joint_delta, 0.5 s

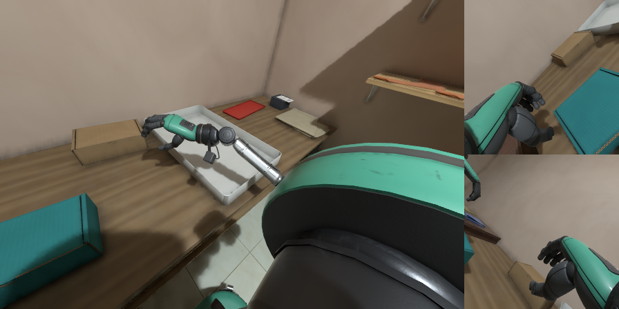R joints 4 40 8 119 93 -33 -43, 535 -215 988, 62 48 -62, 49 38 79, 44, tips 15 17 125, 21 76 125, 4 76 125, -12 77 121, -28 79 109. L joints 37 29 0 123 45 -96 3, 516 220 1013, 18 -8 -98, -90 38 -19, 45, tips 15 -17 125, 21 -77 125, 4 -77 125, -13 -78 122, -27 -79 109. Torso joints 224. Base. Head -48 34. Camera 123 -64 1284, 46 -62 -64, -74 -67 11

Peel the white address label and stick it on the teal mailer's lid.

R500499502498503499497499t500500500i500499500m500500500r500500500l500500500 L502500498500498499501501t500500500i500500500m500500500r500500500l500499500 B498384489 E500500
